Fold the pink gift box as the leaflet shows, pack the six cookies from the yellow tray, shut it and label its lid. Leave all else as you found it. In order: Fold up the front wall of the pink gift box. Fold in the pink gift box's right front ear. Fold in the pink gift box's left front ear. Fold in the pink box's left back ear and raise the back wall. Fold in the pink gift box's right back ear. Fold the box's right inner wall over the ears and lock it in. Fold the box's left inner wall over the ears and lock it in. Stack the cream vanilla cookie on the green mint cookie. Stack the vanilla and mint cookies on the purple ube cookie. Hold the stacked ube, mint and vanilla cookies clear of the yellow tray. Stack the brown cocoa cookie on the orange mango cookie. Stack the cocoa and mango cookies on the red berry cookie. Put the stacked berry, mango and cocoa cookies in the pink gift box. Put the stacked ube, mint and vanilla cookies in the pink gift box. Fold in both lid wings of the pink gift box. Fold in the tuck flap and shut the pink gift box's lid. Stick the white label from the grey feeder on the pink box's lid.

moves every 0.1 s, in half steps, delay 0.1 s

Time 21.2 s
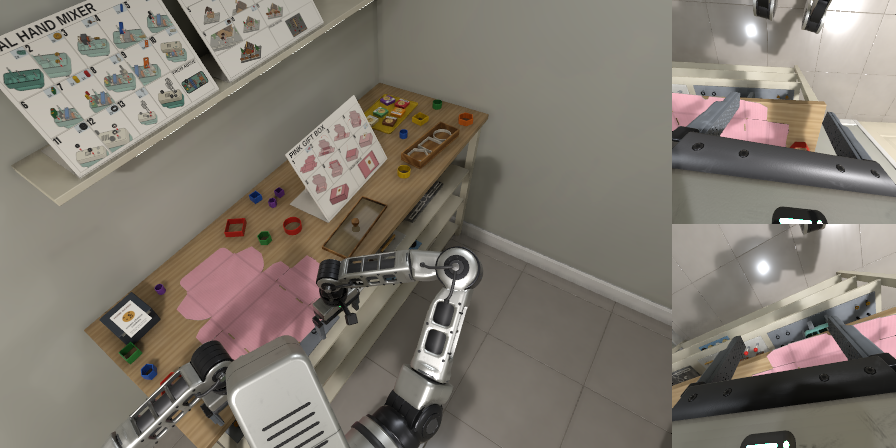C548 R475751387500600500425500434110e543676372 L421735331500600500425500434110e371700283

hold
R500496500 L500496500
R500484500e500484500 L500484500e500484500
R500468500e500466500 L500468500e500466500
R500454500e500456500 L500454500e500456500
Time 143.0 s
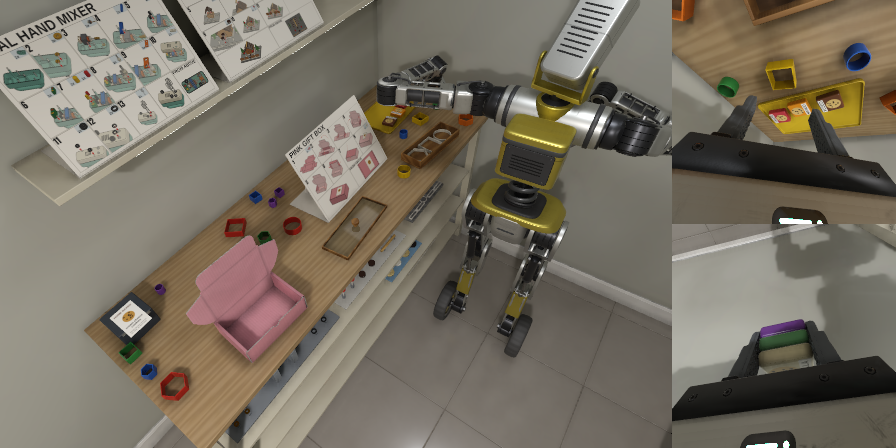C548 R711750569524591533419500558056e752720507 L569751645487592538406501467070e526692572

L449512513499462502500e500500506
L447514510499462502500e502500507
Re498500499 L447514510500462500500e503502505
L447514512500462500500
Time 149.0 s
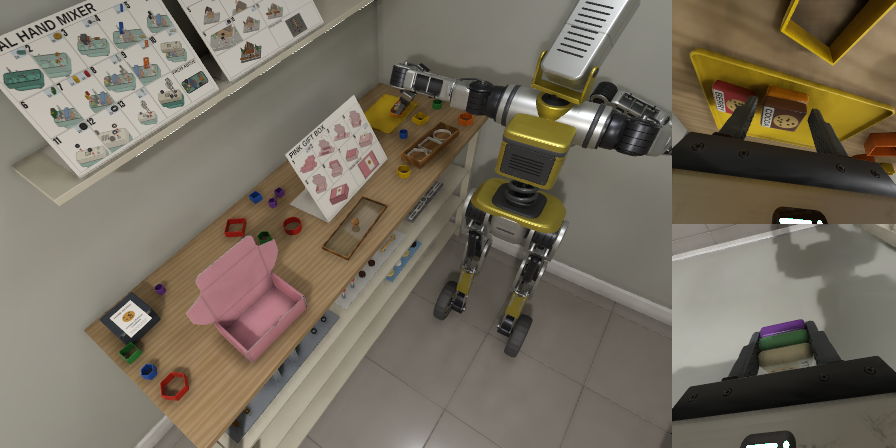C548 R711750569524591533419500558056e752720507 L549775669466591522447500415064e541694598

L501506496
L506516493
L507522491
L504520495
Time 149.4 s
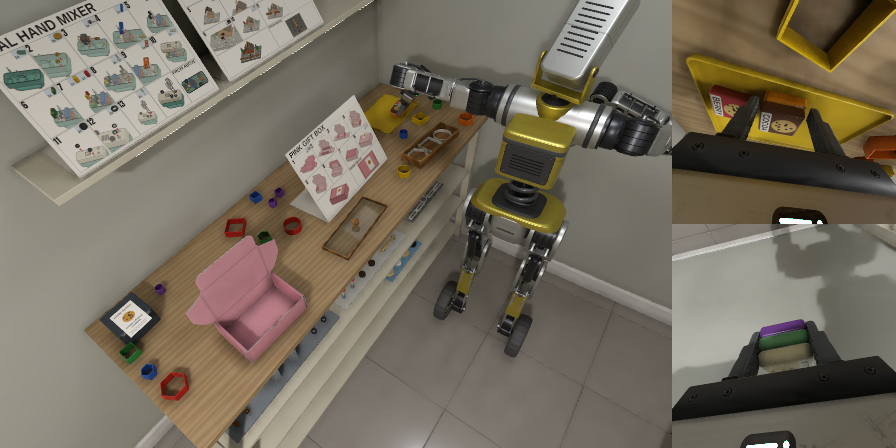C548 R711750569524591533419500558056e752720507 L550777668466591522447500415064e541694598

L501514498
hold
hold
L500498500500500500494
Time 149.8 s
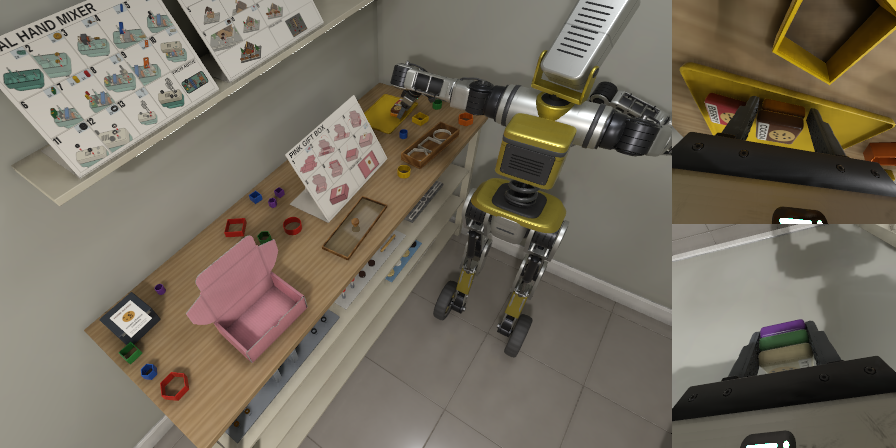C548 R711750569524591533419500558056e752720507 L550780668466591522447500415064e542695599

hold
L500500500500500500494
hold
hold
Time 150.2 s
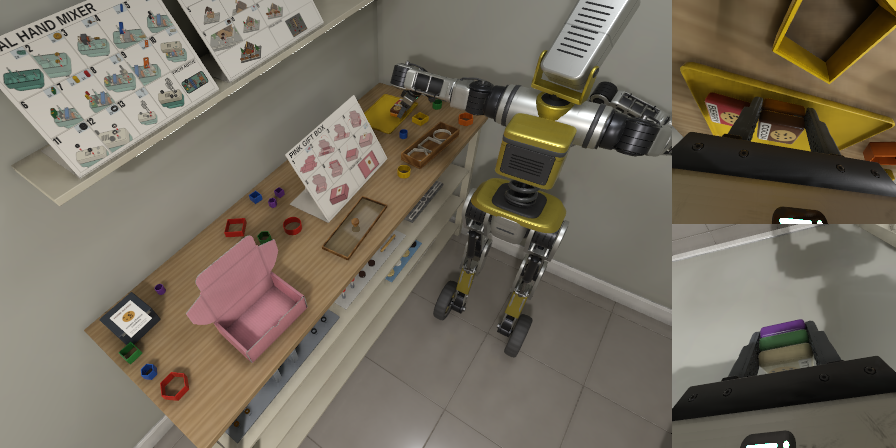C548 R711750569524591533419500558056e752720507 L550780668465591522447500415056e542695599

hold
L499468502500500500494
L502434507
L509424525501506498500
L520436549500512500500
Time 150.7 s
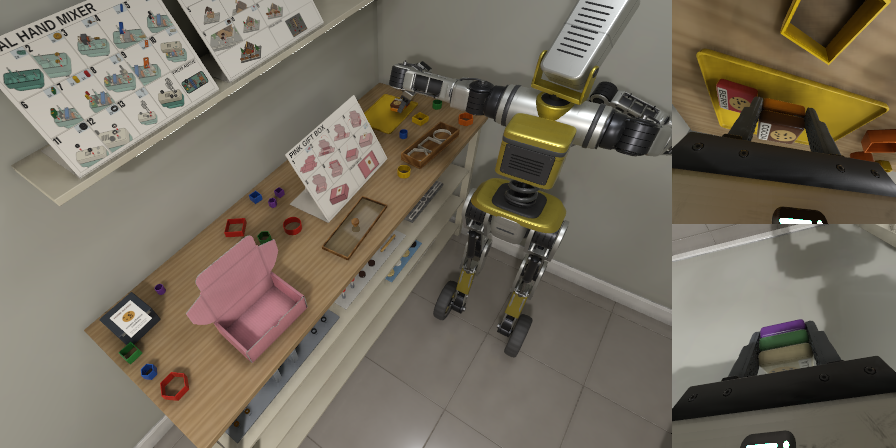C548 R711750569524591533419500558056e752720507 L551771669466591522446500416056e540694597

L526452572499516502500
L530466579500518500500
L521482552502512501500
L507492519
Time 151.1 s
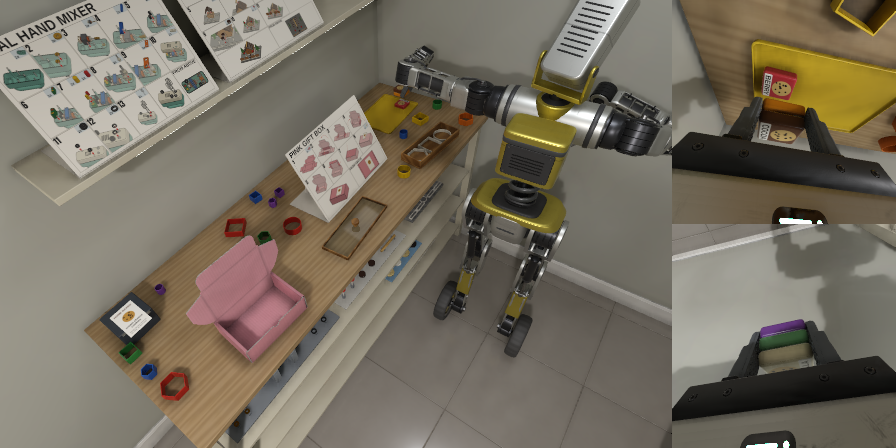C548 R711750569524591533419500558056e752720507 L556762684469592525437500422056e547694603

hold
hold
L500524500e504496507
L500548500
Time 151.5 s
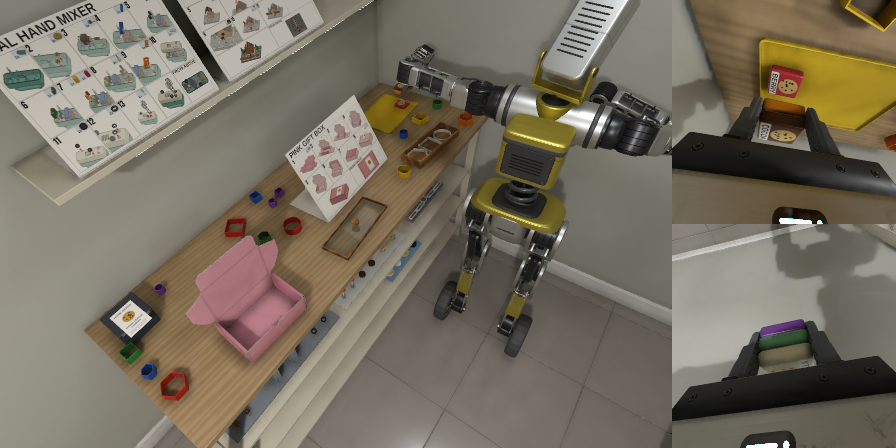C548 R711750569524591533419500558056e752720507 L557762684469591526436500423056e548694605

L501556502
L500554500
L500540500
L500524500
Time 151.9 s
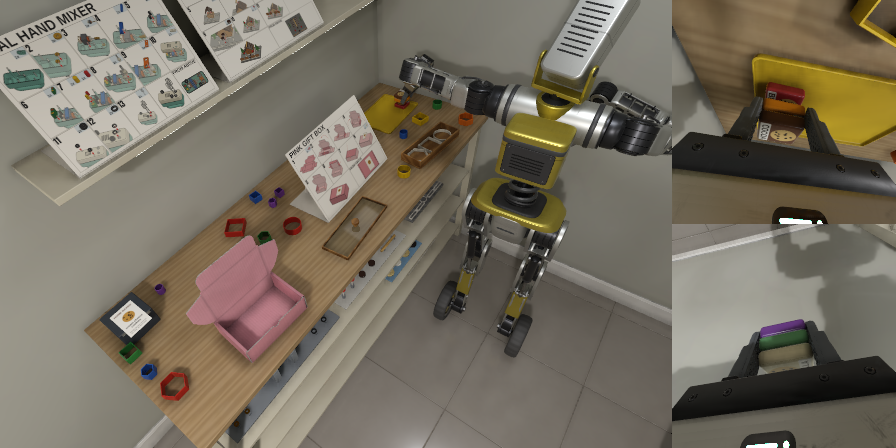C548 R711750569524591533419500558056e752720507 L557773684468591526436500423056e551695607

hold
L500502500500500500514
L500500500500500500510
hold
